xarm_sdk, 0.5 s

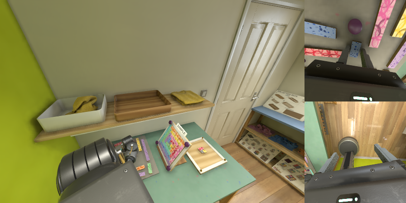R 457 -279 454, 0 0 -100, 0 -100 0, 110. L 254 609 28, 0 -1 -100, 93 -37 0, 35. Base. Head 55 28. Camera 103 75 851, 51 72 -47, 82 -57 0
right.set_servo_cartesian([457.1, -279.0, 454.4, 180.0, 0.0, 0.0])
right.set_gripper_position(850)
left.set_servo_cartesian([253.7, 608.9, 28.1, 179.8, 0.3, 68.4])
left.set_gripper_position(268)
base.move(0.0, 0.0, 0.0)
head.move(55.0, 27.9)

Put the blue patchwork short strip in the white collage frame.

right.set_servo_cartesian([457.1, -279.2, 454.4, 180.0, 0.0, 0.0])
left.set_servo_cartesian([253.2, 609.3, 27.9, 179.8, 0.2, 68.4])
left.set_gripper_position(140)
base.move(-0.1, 0.0, 0.0)
head.move(54.8, 28.0)
